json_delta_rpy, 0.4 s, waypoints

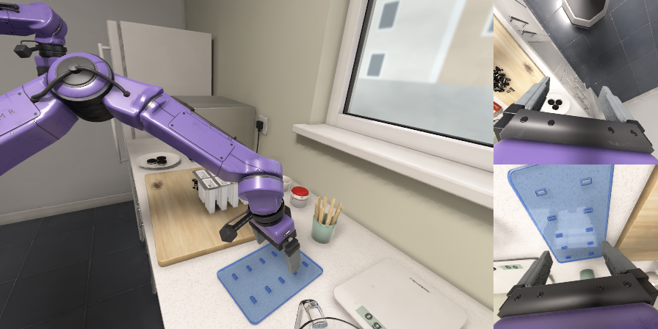R 367 -736 67, 27 -20 -94, 60 80 0, 94. L 502 -15 319, 0 0 -100, 0 100 0, 94. Camera -39 -757 442, 89 23 -39, 28 -96 6

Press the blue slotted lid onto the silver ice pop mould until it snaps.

{"right": {"position": {"x": -1.5, "y": 0.3, "z": -44.5}}, "left": {"position": {"x": 0.2, "y": -0.3, "z": -0.1}}}
